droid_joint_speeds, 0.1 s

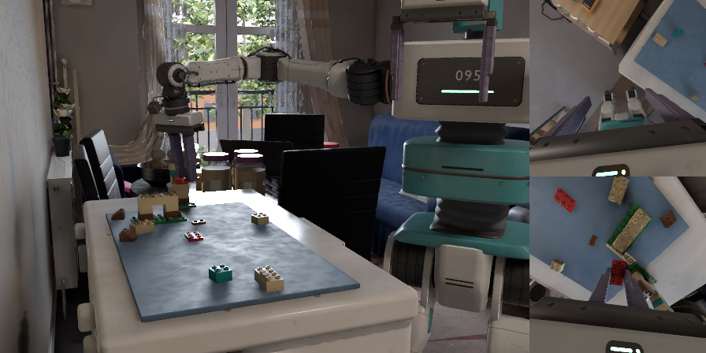R joints 67 110 -74 87 -83 93 -13, 204 -662 115, -14 3 -99, -17 -99 -1, 31. L joints 122 9 -84 85 121 -103 81, 373 -16 339, 0 0 -100, 0 -100 0, 128. Torso joints 380. Base. Camera 1314 152 371, -87 -46 -19, -47 88 0

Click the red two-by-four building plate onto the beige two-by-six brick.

[-0.03, -1.03, 0.59, -1.45, -0.33, 0.46, 0.92, 0.83, 0.00, -0.01, 0.00, -0.02, 0.00, 0.00, -0.01, 0.00, 0.000, 0.000, 0.000, 0.00]
